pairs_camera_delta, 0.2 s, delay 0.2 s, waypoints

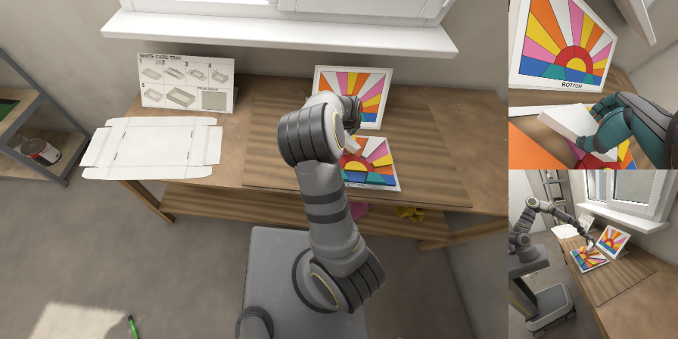R 329 -127 767, 0 51 86, 84 -46 28, 37, tips 13 14 105, 18 64 105, 3 62 105. Base. Camera 691, 0 -51 -86

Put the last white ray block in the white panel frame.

position x=-36 y=-6 z=+23 rotation rx=-0.2 ry=+3.5 rz=+5.0 grip=-14 thumb thumb_x=+2 thumb_y=+12 thumb_z=-2 index index_x=-1 index_y=-8 index_z=-1 middle middle_x=+0 middle_y=-3 middle_z=-1 | base forward=+0 left=+0 turn_left=+0.0
